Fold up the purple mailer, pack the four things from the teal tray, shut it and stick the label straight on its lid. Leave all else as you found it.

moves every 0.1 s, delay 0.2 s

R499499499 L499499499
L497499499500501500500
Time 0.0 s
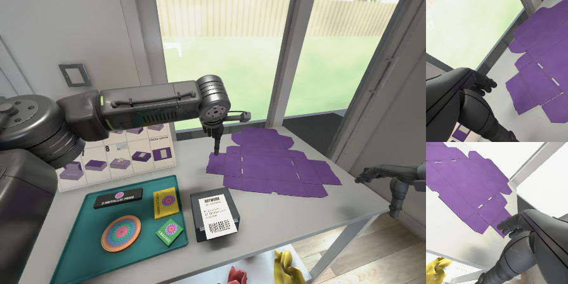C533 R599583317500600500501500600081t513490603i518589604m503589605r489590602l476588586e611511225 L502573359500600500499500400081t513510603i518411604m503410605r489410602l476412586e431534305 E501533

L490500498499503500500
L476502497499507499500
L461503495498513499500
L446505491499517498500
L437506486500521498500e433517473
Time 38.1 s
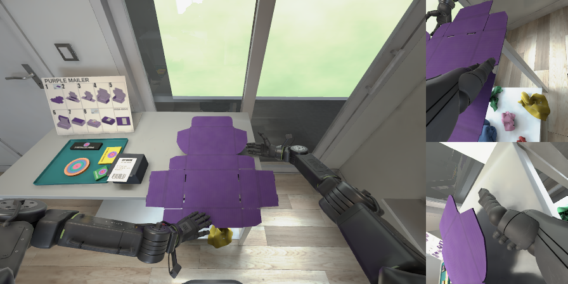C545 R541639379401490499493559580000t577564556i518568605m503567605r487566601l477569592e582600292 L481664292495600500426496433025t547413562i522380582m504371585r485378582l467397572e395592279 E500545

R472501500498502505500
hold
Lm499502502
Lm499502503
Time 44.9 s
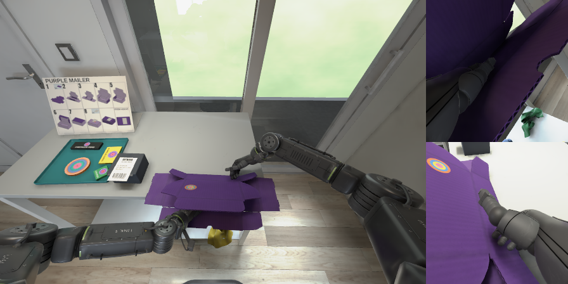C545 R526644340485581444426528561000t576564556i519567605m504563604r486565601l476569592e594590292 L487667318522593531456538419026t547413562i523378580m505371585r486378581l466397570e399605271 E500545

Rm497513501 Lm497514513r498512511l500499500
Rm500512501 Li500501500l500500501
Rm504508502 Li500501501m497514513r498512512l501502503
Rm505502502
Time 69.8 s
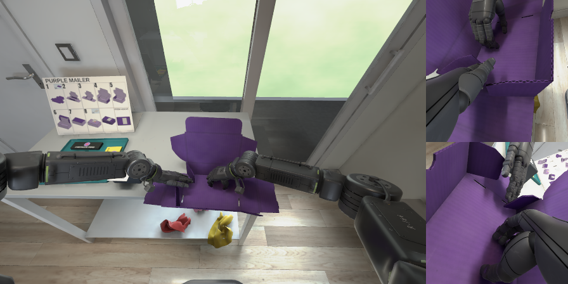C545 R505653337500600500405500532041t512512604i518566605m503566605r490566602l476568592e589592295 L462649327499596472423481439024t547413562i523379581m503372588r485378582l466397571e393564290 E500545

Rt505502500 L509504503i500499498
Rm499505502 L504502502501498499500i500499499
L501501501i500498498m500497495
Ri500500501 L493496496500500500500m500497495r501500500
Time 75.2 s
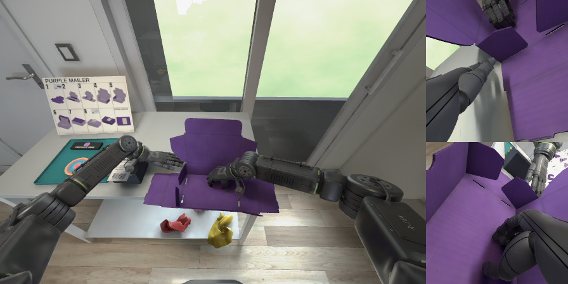C545 R505653337499600500405499532035t512517604i517565606m503566606r490566602l476568592e589592294 L442654356505600498404504473025t547413562i527378580m504371586r486378582l466397571e402597283 E500545

Rt501495501 L493488437495484500500
L501491435496485500500
Rt502495501 L506494435497487499500
Rt502494501m500505502 L510496434497487498500
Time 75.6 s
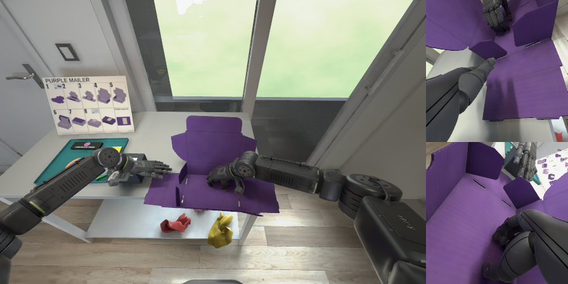C545 R505654337500600500405500532037t512515604i518565605m503565605r490566602l476568592e590592294 L435649338503600494411500455024t547413562i522381584m504371586r486378582l466397571e386592265 E500545

L511497435497488498500
Rt502493501i499500501 L513498435497488498500
Ri499501501m500506502 L517500437498490498500
R504512498 L524502440498492499500
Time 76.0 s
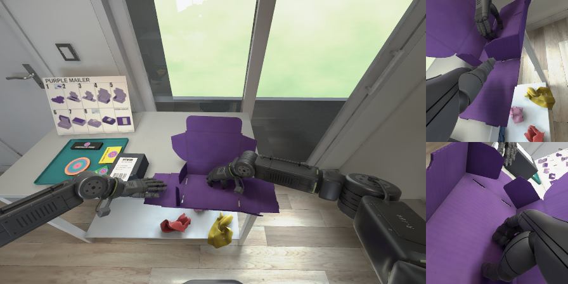C545 R505653337500600500405500532037t512515604i518564605m503565605r490566602l476568592e589592295 L437647315505600492420499441024t547413562i522382584m504371586r486378582l466397571e376580249 E500545

Rt502492501 L533504450499494498500
Rm501506502 L542506464501495497500
Rt503491501 L545507482502495496500
Rt503491500i500502500 L541506497502495497500e512543501
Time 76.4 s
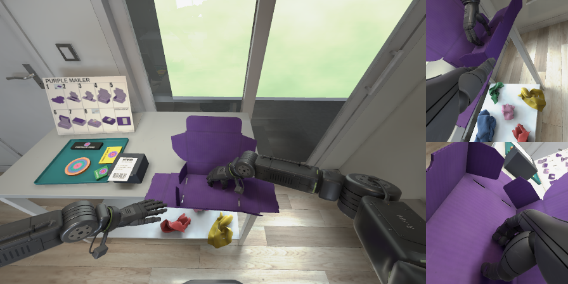C545 R505653337500600500405500532037t512515604i518564605m503565605r490566602l476568592e589592295 L445648294507599491427499432024t547413562i522382584m504371586r486378582l466397571e372570242 E500545

L531504507502496498500
Rt503490500 L519502514
Rm500506502 L510501514
hold
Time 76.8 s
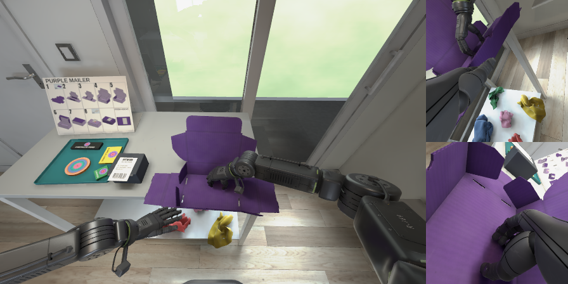C545 R505653337500600500405500532039t513514604i518565605m504565605r490566602l476568592e589592295 L459650291511599494431504428024t547413562i522382584m504371586r486378582l466397571e376584242 E500545

Ri499502501m500506502 Lr499499499
Rt501494501m500507502
hold
Rt499498500i500501500m500504501 Lr498499498
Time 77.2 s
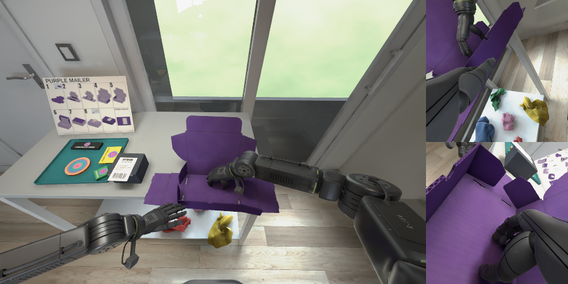C545 R505653337500600500405500532041t514511604i518565605m504565605r490566602l476568592e589592295 L461650294512599495431504428024t547413562i522382584m504371586r486379583l466397571e378588244 E500545

Rt499506500i500497500m500499500 L492502498502501499500
Rt499512498i500494499m500497499 L477505492506502497500r498498498
Rt500517497i500492499m500496499 L463507491510503494500r499499499
L457508496514504492500r501500501
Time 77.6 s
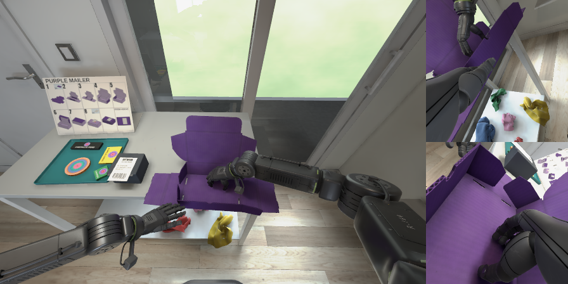C545 R505653337500600500405500532042t514510605i518565605m503566605r490566602l476568592e589592295 L460651294512599497431506428024t547413562i522382584m504371586r485378582l466397571e377587243 E500545

Rt500512498i500493499 L458507504515506490500r501501501
Rt499501500i500496500m500501500 L462507508515507489500
Rt499488502i500502501m500504501 L464508510514507489500
R505512498t499487502i500503502m500505502 L462508513515506488500
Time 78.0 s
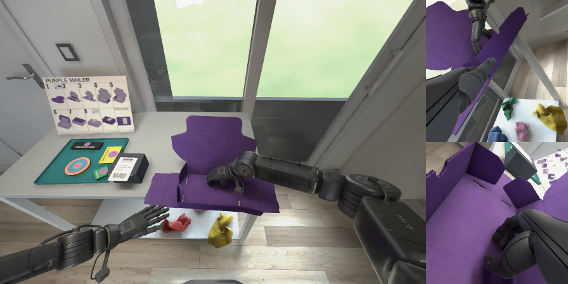C545 R505654337499600500405499532024t514525602i518563604m504561604r490566602l476568592e589592294 L445653294523597512429525434024t547413562i522382584m504371586r485378582l466397571e373572238 E500545

Rt499485502m500506502 L461508515516505488500
Rt499485502 L472506511512503492500
Rt499487501i500502501m500505501 L486503506
Rt499487501i500503501m500505501
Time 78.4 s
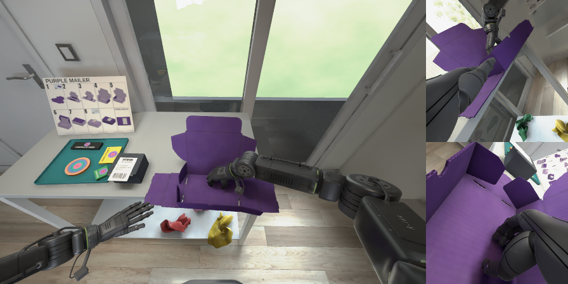C545 R505654337499600500405499532033t513519604i518565605m504564605r490566602l476568592e589592295 L432655298538588527430547447024t547413562i522382584m504371586r485378582l466397571e373575231 E500545

Rt498487501 L501500502500500500500
Rt498488501
R504513498t498488501i500504501m499504501
hold
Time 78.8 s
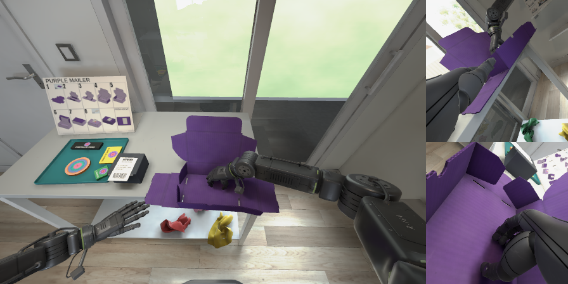C545 R505653337499600500405499532037t513515604i517564605m504566605r490566602l476568592e589592295 L431656299540587529430550449024t547413562i522382584m504371586r485378582l466397571e374577230 E500545

Rt498487500i501505501 Li500500499
Rm500503501 L501500501t509507504i500504504m500502502
Ri501506501m500502501 Lt519528517i498513511m500510508r501505505l501501502
Lt512553532i497517513m499522515r502512511l503503504
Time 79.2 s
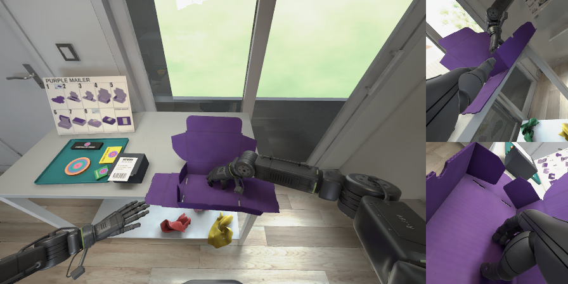C545 R505653337500600500405500532039t513513605i517564605m503567605r490566602l476568592e589592295 L431656299540587529430550449023t547413562i522383585m504371586r485378582l466397571e374577230 E500545

Rt500496500 Lt484572537i496522513m499529514r504525517l506508509
Rt500501500m500500501 Lt451574526i498515508m500525511l508513512
R503512499t501503500 Lt457549512m500516505l507510508
Rt501505500i501505500m500499501 Lt469526500i500502501m500509502r501510504
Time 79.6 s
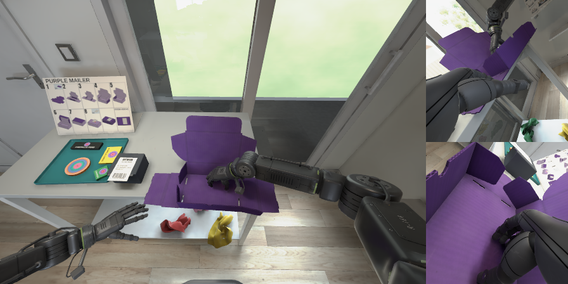C545 R505653337499600500405499532050t511503605i517565606m503568605r490566602l476568592e589592295 L430656299540587529430550449058t554472599i518406602m503397602r488396596l470402577e374577230 E500545

Rt501507500 Lt489510497l502504503
Rt501508500m500498501 Lt494504498l501501501
Rt501510500 L501506501m500501500
Rt502511500m499497501 L501523503502501498500
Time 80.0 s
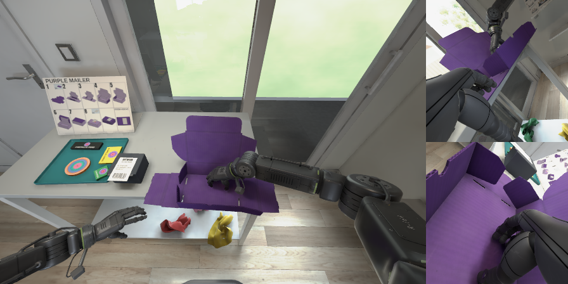C545 R505653337499600500405499532050t512504604i518566605m504568605r490566602l476568592e589592295 L430656299540587529430550449081t515510603i518411604m503410605r489409602l476413586e374577230 E500545

Rt502512500m499496501 L503539505503502496500
Rt502512500 L507547509504503495500
Rt502513499m499495501 L511544512503502495500
Rt502513499m499494501 L516529518
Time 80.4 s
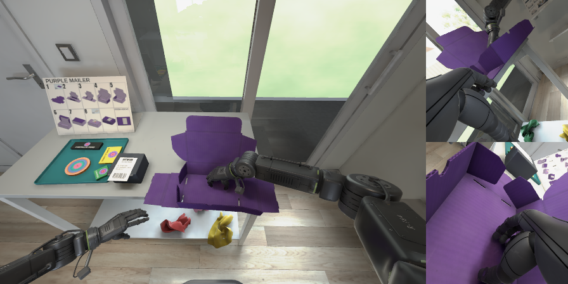C545 R505653337500600500405500532047t512508605i518566605m503568605r490566602l476568592e589592295 L431664300543585531431553451081t513510603i518411604m503410605r489410602l477412586e376585229 E500545

Rt502513499 L519514523
Ri500504501m500494501 L520501525500500500500
Rm500494501 L518491522
Rm500493501 L511479514
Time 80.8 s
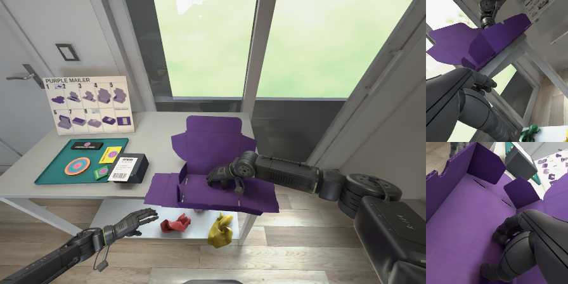C545 R505653337500600500405500532040t513514604i518566605m503568605r490566602l476568592e589592295 L437674307547582532432557453081t513510603i518411604m503410605r489410602l477412586e384600233 E500545

Rt500504500 L507469506
Rt500501500 L506462502
Rt500499500 L509461501500501500500
Rt500498500m500493500 L513461502500502500500
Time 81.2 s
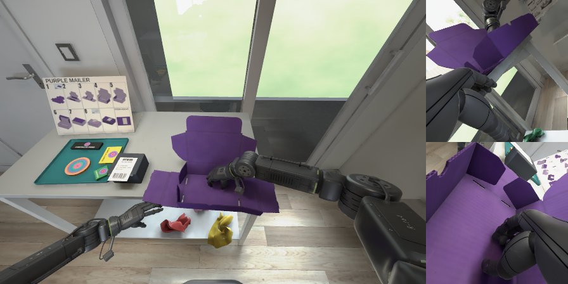C545 R505653337499600501405499532034t514520604i518565606m503567606r490566602l476568592e589592295 L440666311547582532432557453081t513510603i518411604m503411605r490410602l477412586e383598236 E500545

Rt500497500 L516461503500503500500
Rt499496500 L520463504500505499500m499497499
Rt499495500 L522466506501507498500
Rt499494501 L524469510501510498500
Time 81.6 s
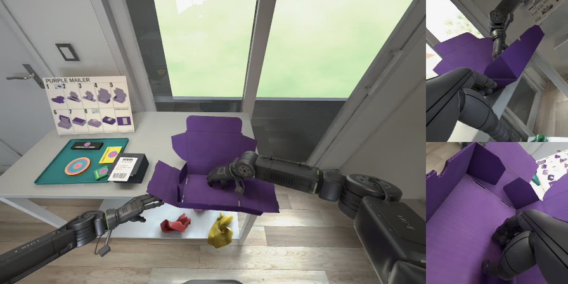C545 R505653337499600501405499532034t513519604i518565606m503566605r490566602l476568592e590592295 L445653312547583531431556455081t513510603i518411604m504412606r490410602l477412586e378589237 E500545

L525473515501513497500i500497499m500499500
Rt499495501i499506500 L524479522501517496500i500495498
Rt499494501 L523485528501520495500m500501500
L519490531501522496500i501496498
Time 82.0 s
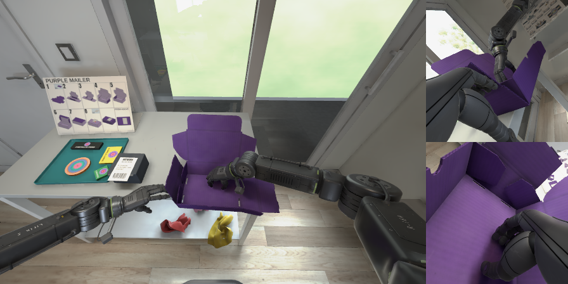C545 R505653337499600501405499532036t513516604i518564606m503566605r490566602l476568592e590592295 L453642315553581526427559465081t513510603i517414605m503409605r489410602l477412586e377585243 E500545

Rt499493501i500505500 L518494531501522497500
Rt499493500 L520496529500522500500i500494498
Rt499492500 L524496525500521503500i500493497
Rm501495500 L528496518500517509500
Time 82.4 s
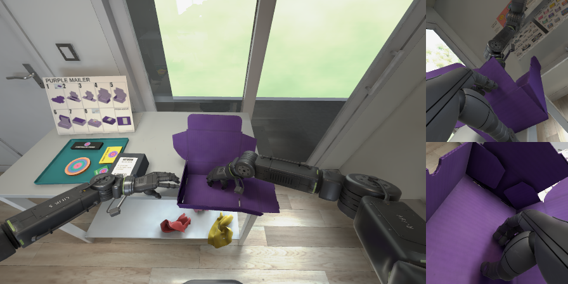C545 R505653337500600500405500532038t513516604i517567605m503565605r490566602l476568592e590592295 L460638325562577511424563486081t513510603i518414605m503410605r489410602l477412586e383592257 E500545

Ri501502500 L527498511500512513500
Rt499492500 L515502506500506514500i500499500m500497501
L502506503500502514500i500501500m500496500
Ri500501500m500496500 L492507502500500513500
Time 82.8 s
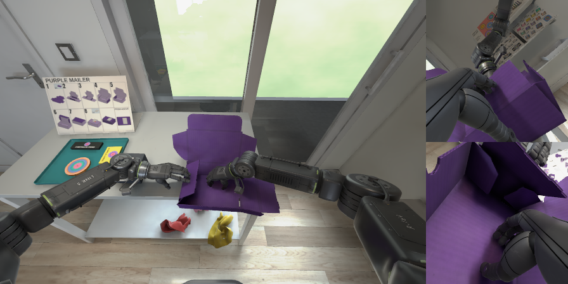C545 R505653337500600500405500532039t513515604i518567605m504565605r490566602l476568592e590592294 L468637331555583499417555501081t513510603i518410604m503413605r489410602l477412586e391594271 E500545

Rt498492501 L488507501500500512500m499500500
Ri500500501 L486507501500500511500
L488507501500500511500m499506502
Ri500499501 L497510500500500510500m500508503
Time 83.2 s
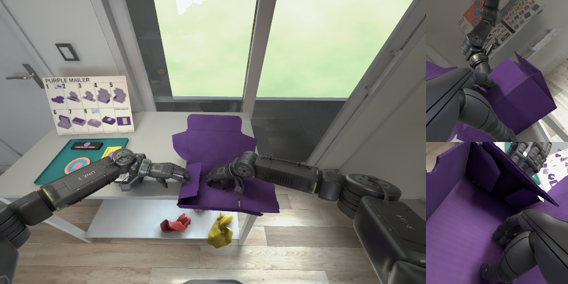C545 R505654337500600500405500532040t513513604i518568605m504565605r490566602l476568592e589592294 L465640331543590499410543502081t513510603i518410604m503404603r489410602l477412586e391591274 E500545

R505513498i500498500m500499500 L506512500500500508500m500511504
Ri500497500m500503500 L511514499m500514504
Ri500496500m500504500 L513516499i500504502m500516504
Rm500504500 Lm500516503
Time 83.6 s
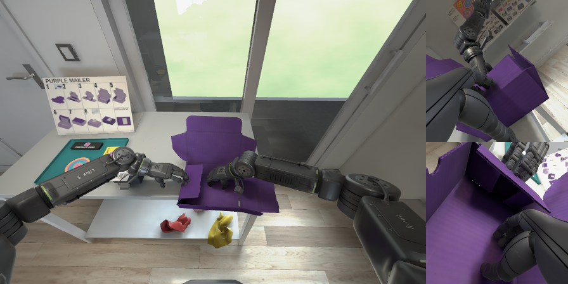C545 R505654338500600500405500532038t513514604i517568605m504561605r490566602l476568592e589592295 L463641332535594499406535503081t513510603i518409603m503402603r490410602l477412586e390589275 E500545

Rt499492500i501497500m500503500 Lt500501500m500516504
Ri502497500m499503500 Li500504501m500516504
Lm500516504
Rt500492501i502496501m499502501 L506516499m500517504
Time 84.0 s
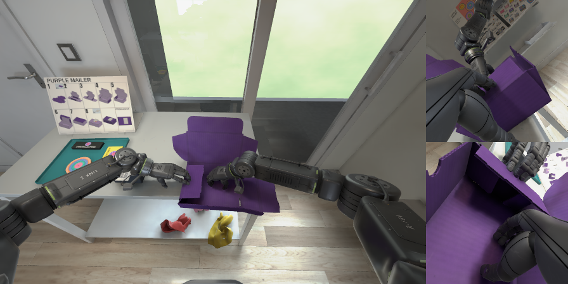C545 R505654338500600500405500532040t512513604i517567605m504565605r490566602l476568592e590592295 L465641333538593500407538503081t513510603i518410604m503406603r490410602l477412586e392590276 E500545

Ri502495501m500501501 Li499504501m500517505
L505512499499500506500i499505501m500517505
Rt500492500i502494500 L502504500499500503500i499506502m500518505
L499498500498500502500i500507502m500518505
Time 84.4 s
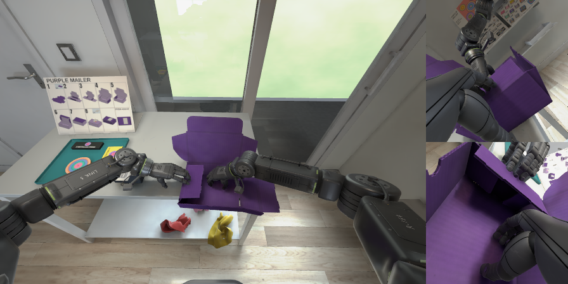C545 R505653338500600500405500533041t512514605i517567606m503566605r490566602l476568592e590592295 L465641332538592500408538503081t513511603i518412604m503408603r490410602l477412586e391590276 E500545

L494493501i500508502
Rt499491500i501493499 L489492501499500505500i500505501
R505512497i500492499m500499500 L486496501500500507500i500499500
L487503500500500508500i500493499m500508500
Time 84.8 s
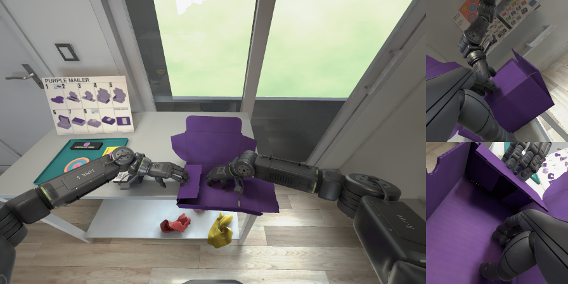C545 R504653337500600500405500532041t514514605i519568606m504567605r490566602l476568592e589592295 L463639332539592499408539502081t513511603i517419606m503415608r490410602l477412586e390589274 E500545

Rt498491500i500492500 L492509500i501492498m500506500
L498512500i500494498m500506499
R505513497i499493500m500499501 L504512499m500508500
R505513497 L509511499
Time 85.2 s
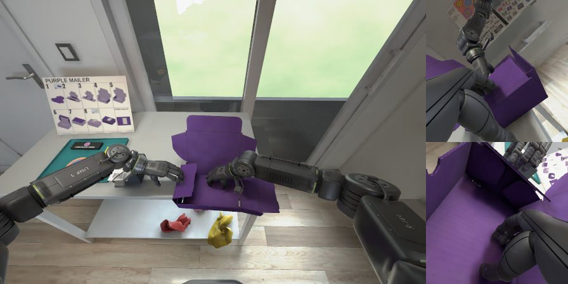C545 R505653337500600500405500532041t513512605i519566605m503566605r490566602l476568592e589592295 L459638332534594499406534502081t513511603i518413605m503411606r490410602l477412586e388587274 E500545

Rt499496500i499492499 L513512499
L514514499m500515502
Rt500498500 L514516499
L512516499m500517502
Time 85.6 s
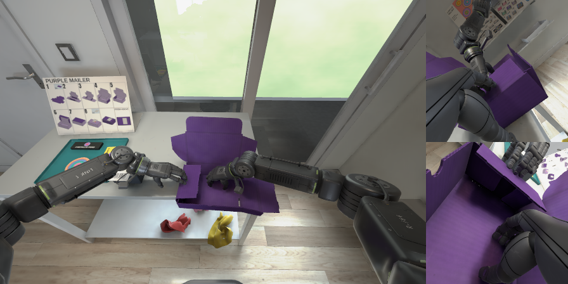C545 R505653338499600500405499532044t512509604i518566605m503566605r490566602l476568592e589592295 L462641332534594499406534502081t513511603i517410604m503406604r490410602l477412586e389588275 E500545

Rt500499500 Li501502501
Rm501499501 Lm500514503
Rt500501500i500496500 Lm500514504
R505513498i500497500
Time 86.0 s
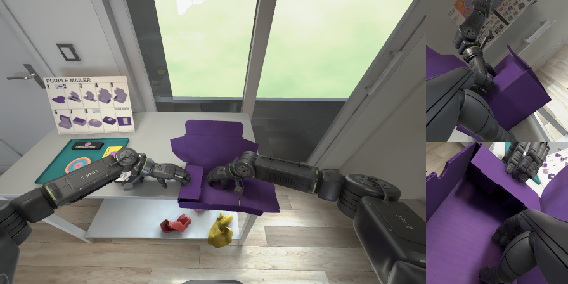C545 R505654338500600501405500532042t512509604i517563605m503566605r490566602l476568592e590592295 L465642332536593500407536502081t513511603i518410604m504411603r490410602l477412586e391590276 E500545

Rt501502501m502499501 Li500502500m500514505
Rt501503501i500497500
Ri500498500 L502509499498501504500m499513505
Rt501503500 L500501499498501501500m499512505
Rt501504500i500498500 L496495500498500500500i500502501m500511505
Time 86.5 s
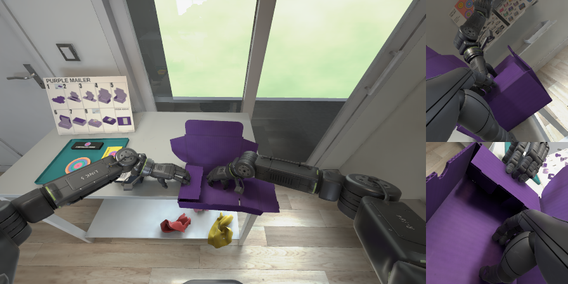C545 R505654338500600501405500532042t512510605i517564605m504566605r490566602l476568592e590592295 L465641332537593500407536502081t513511603i518411604m504412604r490410602l477412586e391590276 E500545

L492490501499500501500i500500501
Rt501504500i500498500m500498501 L488490501500500504500i500499500m501508502
R504512498t501505500 L487496501500500506500m501504501
Rm500497501 L489504500500500506500i500499500m501503500
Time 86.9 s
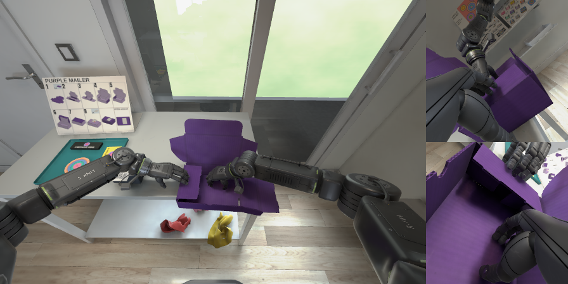C545 R505653337500600500405500532042t512511605i518565605m504567605r490566602l476568592e589592295 L463639332538592499408538502081t513511603i518412604m503417608r490410602l477412586e389589274 E500545

L492510500m501502499
Rt501506499i499498500 L498511500m501502499
Ri499499500 L505510499m500504499
Rt502507499m499496500 L511509499
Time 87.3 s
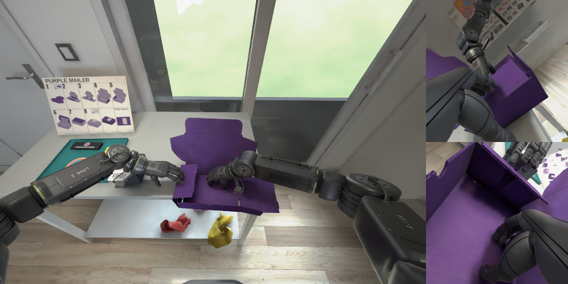C545 R505653337500600500405500532042t512511605i518565605m504567605r490566602l476568592e589592295 L459639332534594499406534502081t513511603i518411604m503412608r490410602l477412586e388587274 E500545

Rm499496501 L514510499
R504512498 L514512499m501508501
L514515499m501508501
L511514499
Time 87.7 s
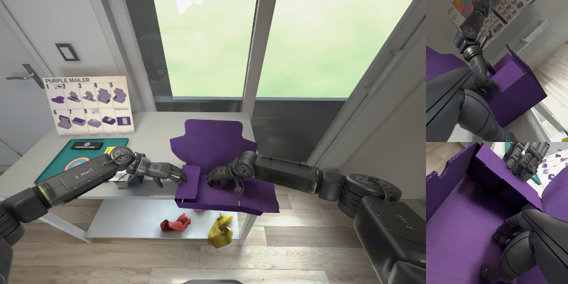C545 R505653337500600500405499532039t513514604i517564605m504566605r490566602l476568592e589592295 L462641332534594499406534502081t513511603i518411604m503409605r490410602l477412586e389588275 E500545

R504513499t501503501i500500501 Lm500508502
L504510499499500503500m500509502
Li500503501m500510503
Ri501501500
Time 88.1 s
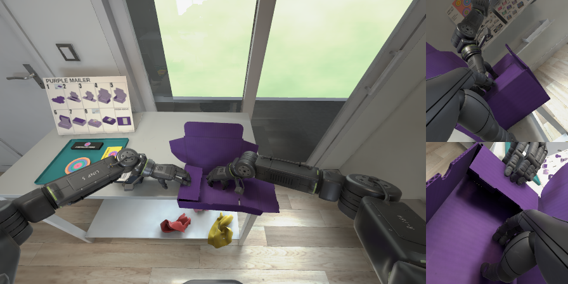C545 R505654337499600501405499532038t513514604i517564605m503566605r490566602l476568592e589592295 L465643332535594500406535503081t513511603i518409603m504409604r489410602l477412586e391590276 E500545

Rt501502500m500496500 Lm500510503
Rt501501500i501502500 Li500504501m500511503
R504513499 L500502500499500501500
Ri501502500 L497494500499500498500m500511503r500500501
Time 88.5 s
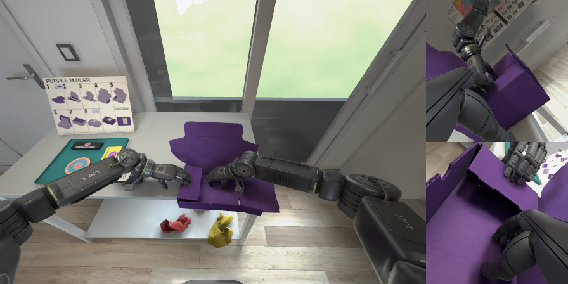C545 R505653338500600500405500532037t513515605i517564606m503566606r490566602l476568592e589592295 L466643332535594500406535502081t513511603i518409604m503409604r489410602l477412586e391590276 E500545

Rt501500500 L493488501
Ri501502500 L489485501
R504512498 L487489501500500503500i500499500
Rt500499500 L487497501500500505500i500498500m500501501r500500499
